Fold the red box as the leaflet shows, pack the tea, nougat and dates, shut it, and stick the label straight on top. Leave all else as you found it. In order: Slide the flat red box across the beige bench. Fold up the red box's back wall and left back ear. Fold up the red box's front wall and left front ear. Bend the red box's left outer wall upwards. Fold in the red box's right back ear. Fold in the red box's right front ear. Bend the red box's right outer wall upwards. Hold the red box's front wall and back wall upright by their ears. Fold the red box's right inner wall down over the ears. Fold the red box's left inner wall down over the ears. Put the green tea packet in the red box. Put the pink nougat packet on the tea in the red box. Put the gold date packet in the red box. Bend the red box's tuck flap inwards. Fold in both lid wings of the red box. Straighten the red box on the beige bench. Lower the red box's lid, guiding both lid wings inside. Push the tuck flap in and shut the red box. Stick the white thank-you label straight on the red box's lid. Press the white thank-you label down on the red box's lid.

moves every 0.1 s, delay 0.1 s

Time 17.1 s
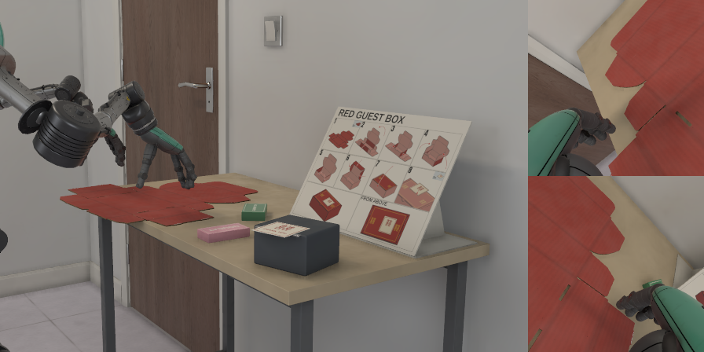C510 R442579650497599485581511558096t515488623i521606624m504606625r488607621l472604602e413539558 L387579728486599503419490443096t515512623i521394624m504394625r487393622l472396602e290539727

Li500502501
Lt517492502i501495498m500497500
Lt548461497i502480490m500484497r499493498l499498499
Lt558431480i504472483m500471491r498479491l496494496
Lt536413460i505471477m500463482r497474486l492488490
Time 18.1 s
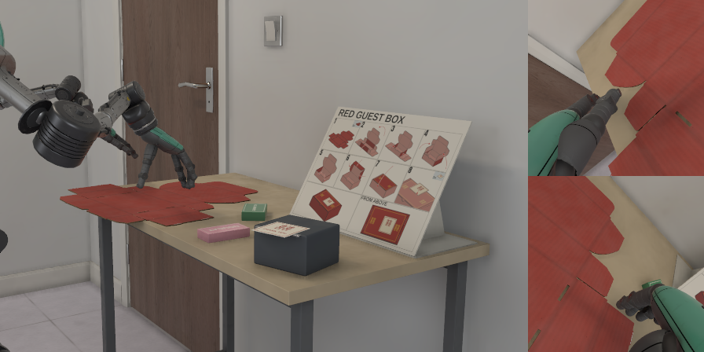C510 R442579650498599485581510558096t515488623i521606624m504607625r488607621l472604602e413539558 L387579728486599503419490443031t559398575i527357597m504347602r482356598l460378586e290539727

Rt517509502i501507497m500503500r500501500 Lt497498499r500499499
Rt548539497i502518491m500513498r499508498l499502499 Lt499499499l500500499
Rt558569479i504531480m500528491r498515494l496506496 Ll500500499
Rt536587460i505529477m500537482r496528484l492512490 Ll500500499
Rt495579455m501530481r496526482l491514488
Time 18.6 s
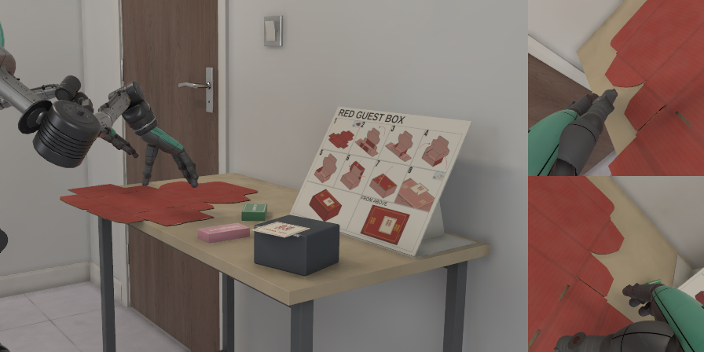C510 R442579650498599485581511558066t579554604i525635606m504636616r486625614l468610599e413539558 L387579728486599503419490443029t556396574i527357597m504347602r482355597l461381590e290539727

Rt477549471i501506494m501515488r497519485l492513487 Ll499496495
Ri500504496m500507494r498509491
Rm500503497r499504495
R497501502501499500500t496502499i501503496 L500501502500501500500
R485508511504496498500i501502497r500501499l500501499 L504507513499510497500
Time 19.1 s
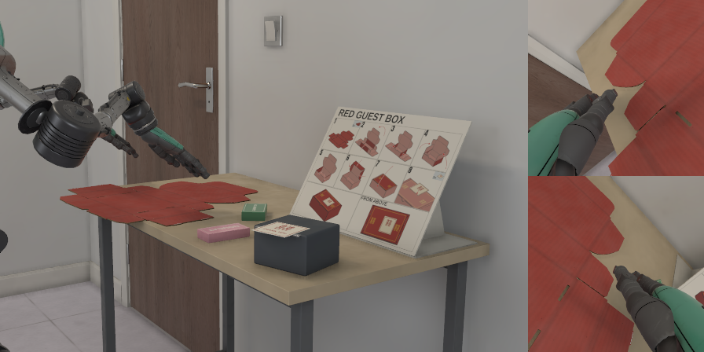C510 R442579650498599486581510558029t556604575i526643598m504652605r482644598l460623586e413539558 L387580728486599503418490443029t556396574i527357597m504347602r482355597l460379588e290539727

R472515520507492496500m500499500 L508513525498519493500l500498497
R464520526509490494500m500499500 L509516532498523490500
R461521528510489494500i500501498m500504495l500500499 L509517534499524489500
R461522528510489494500i500502497 L510517534499525489500
R462523528510489494500i500502497 L510517535499524490500
